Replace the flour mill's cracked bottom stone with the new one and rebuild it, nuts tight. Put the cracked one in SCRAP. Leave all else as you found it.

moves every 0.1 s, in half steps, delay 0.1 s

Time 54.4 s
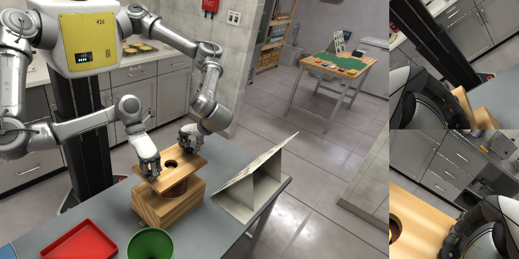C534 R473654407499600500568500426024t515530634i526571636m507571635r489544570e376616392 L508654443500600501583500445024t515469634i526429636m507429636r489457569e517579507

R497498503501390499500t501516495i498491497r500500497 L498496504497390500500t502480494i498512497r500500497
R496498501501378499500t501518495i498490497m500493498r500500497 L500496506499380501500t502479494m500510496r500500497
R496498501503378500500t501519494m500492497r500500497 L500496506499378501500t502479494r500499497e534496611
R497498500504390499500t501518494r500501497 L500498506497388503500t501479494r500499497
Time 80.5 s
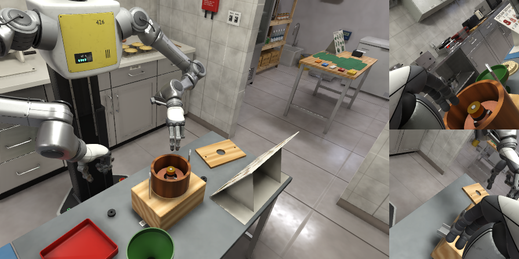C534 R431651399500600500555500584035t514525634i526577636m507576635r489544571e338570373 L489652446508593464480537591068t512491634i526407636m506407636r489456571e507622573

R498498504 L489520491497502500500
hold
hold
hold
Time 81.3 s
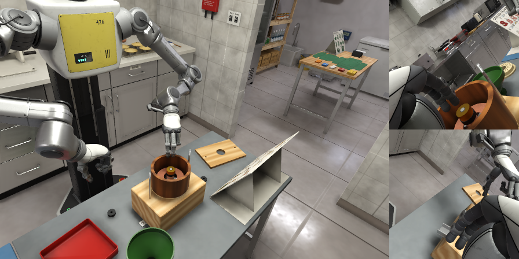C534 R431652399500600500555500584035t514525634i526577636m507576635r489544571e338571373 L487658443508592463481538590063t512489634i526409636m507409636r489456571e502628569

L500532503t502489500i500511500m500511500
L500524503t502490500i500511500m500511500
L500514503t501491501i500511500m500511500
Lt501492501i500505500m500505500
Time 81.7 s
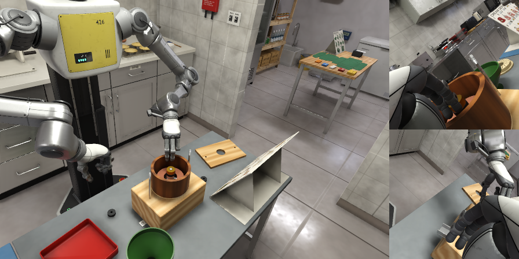C534 R431651399500600500555500584035t514525634i526577636m507576635r489544571e338570373 L487665443508592463481538590037t514476634i526423636m507423636r489456571e499631570

Lt500498500i500504500m500504500
Lt500499500i500501500m500501500
Lt500498500i500502500m500502500
Lt501495500i500505500m500505500
Lt501494500i500506500m500506500
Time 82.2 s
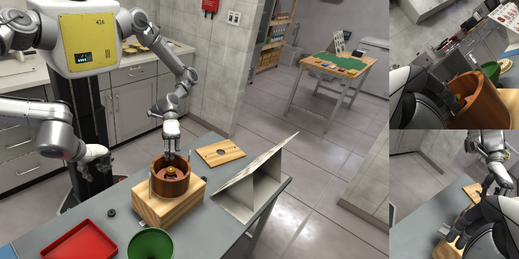C534 R431651399500600500555500584035t514525634i526577636m507576635r489544571e338571373 L487665443508592463481538590027t515471635i526428636m507429636r489456571e498632571

Lt501494500i500506500m500506500
Lt501495500i500506500m500506500
Lt501495500i500506500m500506500
Lt501495500i500507500m500506500
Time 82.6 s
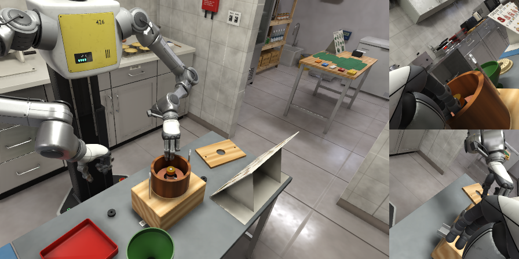C534 R431651399500600500555500584035t514525634i526577636m507576635r489544571e338571373 L487665443508592463481538590012t516464635i526436636m507436636r489456571e498632571

Lt501495500i499501499m500501499
Lt502483494i497510496m499509495r500500499
Lt504467484i496518492m498517490r500500497
Lt506456474i495525488m498524486
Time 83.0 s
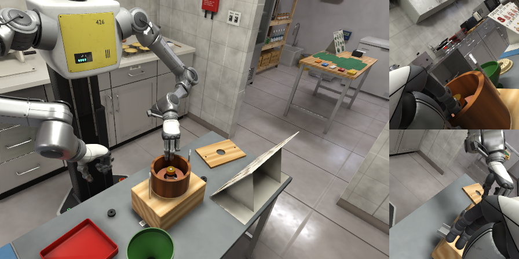C534 R431652399500600500555500584035t514525634i526577636m507576635r489544571e338571373 L487665443508592463481538590007t517461635i526437636m507438636r489456571e498632571

Lt506458475r500500497
Lt506458475i494525488r500500497
Lt505459476r500500497
Lt505459476r500500497
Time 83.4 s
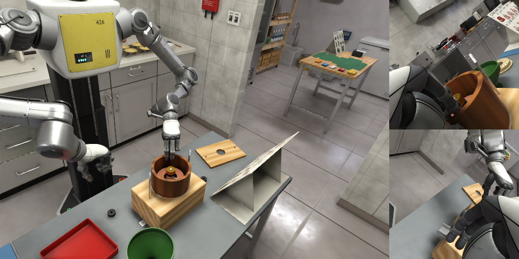C534 R431651399500600500555500584035t514525634i526577636m507576635r489544571e338571373 L487665443508593463481538591004t517459634i526438636m506439636r489456566e499632570

Lt505459476r500499497
Lt505459476r500499497
L499496501t505459476
L499494501t505459476r500499498
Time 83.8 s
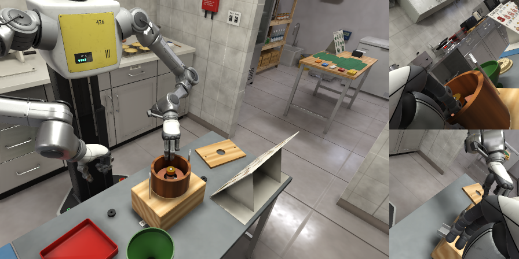C534 R431651399500600500555500584035t514525634i526577636m507576635r489544571e338570373 L487665443508593463481538591004t517459634i527439636m507439636r489455562e498632570

Lt505459476
Lt505459476r500499499
Lt505459476r500499499
Lt505459476
L499486501t505459476e511490495
L497466503t505459476
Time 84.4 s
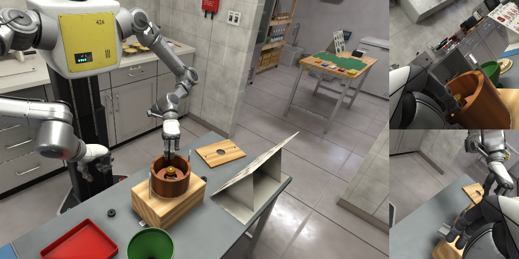C534 R431651399500600500555500584035t514525634i526577636m507576635r489544571e338570373 L487665443508593463481538591004t517459634i527439636m507439636r489454560e499632570

L499448501t505459476
L500438503t504459476
L500434503t504459476m498524486
L500434503t504459476
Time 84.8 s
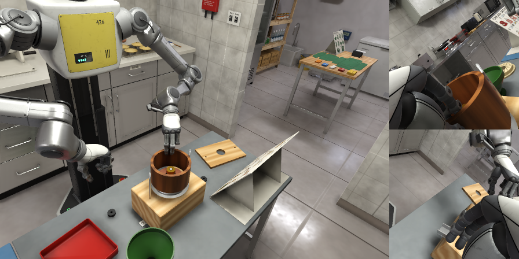C534 R431652399500600500555500584035t514525634i526577636m507576635r489544571e338570373 L486656443508593463481538591004t517459634i527438636m507439636r489454560e503627569

L500436503t504459476
L499436501t504459477e530466482
L501428501t504459477i493525488e534458481
L507414502t504459477e540448481
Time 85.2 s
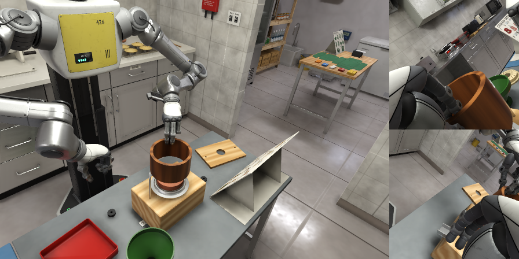C534 R431652399500600500555500584035t514525634i526577636m507576635r489544571e338570373 L487643443508593463481538591004t517459634i527439636m508438636r489454560e509621566

L523400501t504459477e547432483
L545392498500502500500t504459477
L569396501500504500500t504459476
L590408503t504459477
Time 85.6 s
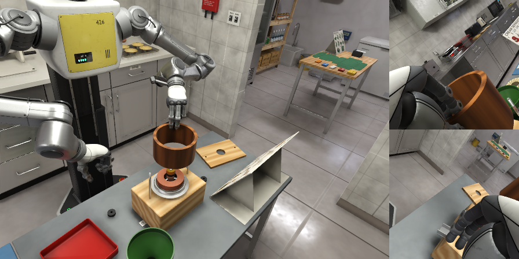C534 R431652399500600500555500584035t514525634i526577636m507576635r489544571e338571373 L492624442508593463481538591004t517459634i528439636m508438636r489454560e519607563

L607426509497502500500t504459477
L616442515497504500500t504459477
L620460525t504459476
L622474533497502500500t504459476
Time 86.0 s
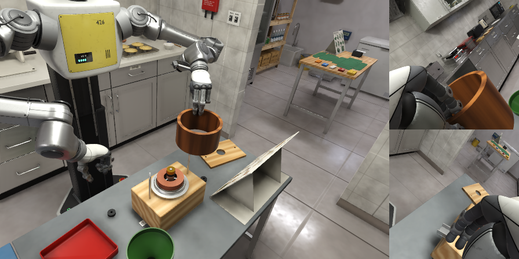C534 R431652399500600500555500584035t514525634i526577636m507576635r489544571e338570373 L513608443506593463484537591004t517459634i528439636m508438636r489454560e526586571

L622492544499502499500t504459476e498432554
L617504557499504499500t504459476e494434552
L607516569t504459476e490440551
L595528580497502500500t504459477
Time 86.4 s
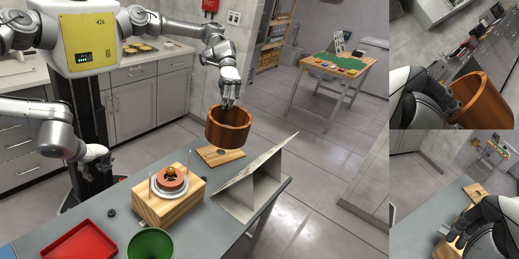C534 R431651399500600500555500584035t514525634i526577636m507576635r489544571e338570373 L539606452505593463487537592004t517459634i528439636m508438636r489454560e526571582

L582538590499504499500t504459477
L568546598t504459477
L551554603500502500500t504459477
L537560609500504500500t504459477
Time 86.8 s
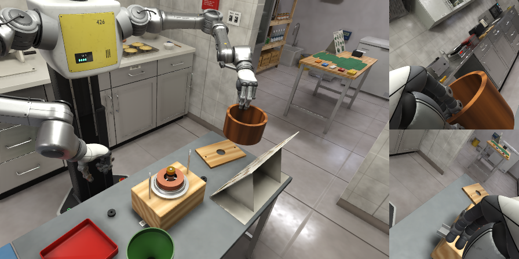C534 R431651399500600500555500584035t514525634i526577636m507576635r489544571e338570373 L557614470505592462489538592004t517459634i528439636m508438636r489454560e522559593

L522564608t505459477
L508570608501504501500t505459477
L498572606501506501500t505459477m497525485
L491576604t505459477
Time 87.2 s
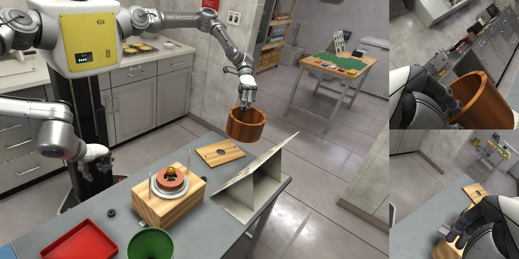C534 R431651399500600500555500584035t514525634i526577636m507576635r489544571e338570373 L563629493504592462490538592004t517459634i528439636m508438636r489454560e516562604

L484580600500506500500t505459477
L479586597t505459477i493525487
L473590591499504501500t505459477
L471594585500504503500t505459477
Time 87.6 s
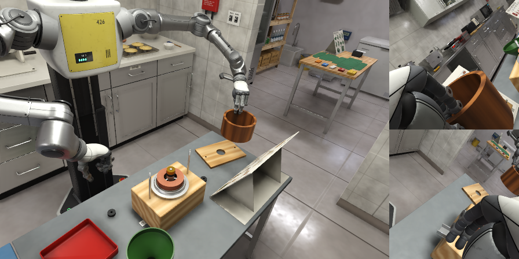C534 R431651399500600500555500584035t514525634i526577636m507576635r489544571e338570373 L562645514503592462494538592004t517459634i527439636m507439636r489454560e508571615

L471598577501504501500t504459477i495526487m498524485
L471604569500504500500t504459477
L473608556t504459477
L479610542500502500500t504459477
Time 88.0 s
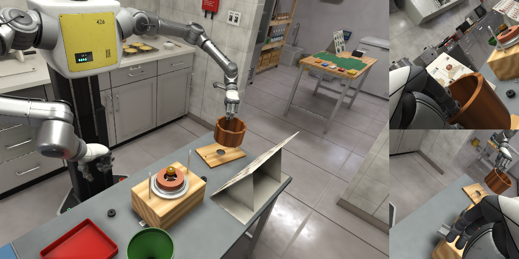C534 R431651399500600500555500584035t514525634i526577636m507576635r489544571e338570373 L556667530502592462496538592004t517459634i525438636m507439636r489454560e500585621

L485596525500502500500t504459477
L491572511t504459477e491560476
L494540503t504459477e501532480
L497514500t504460477
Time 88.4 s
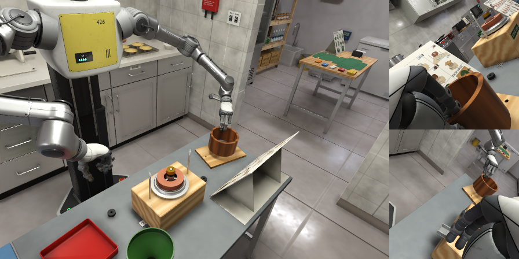C534 R431651399500600500555500584035t514525634i526577636m507576635r489544571e338571373 L553687537501592462497538592004t517459634i525438636m507439636r489454560e495602618

Lt504460477
Lt503460477
Lt503460477
Lt503460477
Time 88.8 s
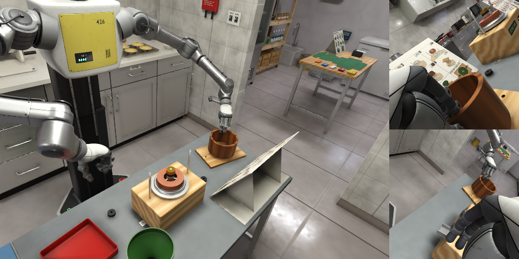C534 R431651399500600500555500584035t514525634i526577636m507576635r489544571e338570373 L553690537501593462497538592004t517459634i525439636m507439636r489454560e495603617

Lt503460477
L496496498t503460477
Lt503460477
Lt503460478
Lt503460478
Lt503460478
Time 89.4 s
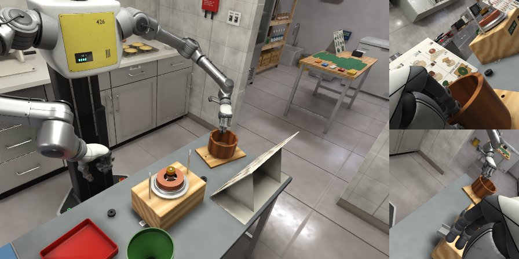C534 R431651399500600500555500584035t514525634i526577636m507576635r489544571e338570373 L553690536501593462497538593004t517459633i525439636m507439636r489454560e495603617

L497496500497500500500t503460478
L497506500493500498500t502460478
L496516501489500497500t502460478
L494518503t502460478
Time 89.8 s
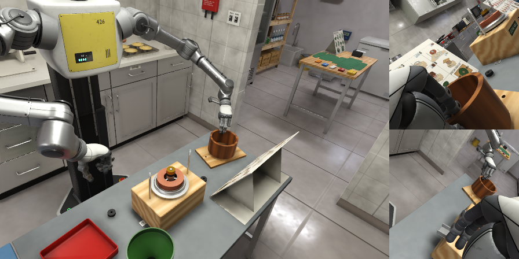C534 R431651399500600500555500584035t514525634i526577636m507576635r489544571e338570373 L553691536502592460497540591004t517459633i525439636m507439636r489454560e494605617

L496514501t502460478
L497506500t502460478
L497500500t502460478
Lt502460478
